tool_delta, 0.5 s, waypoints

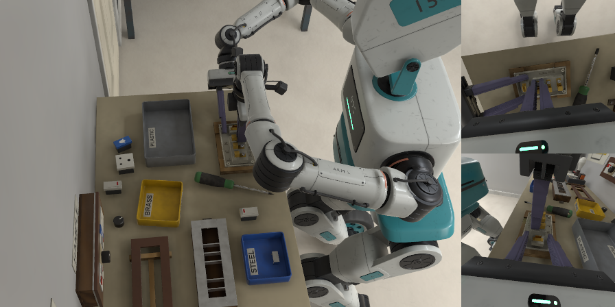R 79 1214 987, 11 51 -85, -99 0 -13, 50. L 96 1197 950, 0 100 0, 13 0 -99, 8. Base. Camera 1243, 4 80 59, 100 -5 0

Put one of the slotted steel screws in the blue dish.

R492499504500498500500 L500500475500500500497 B500500500
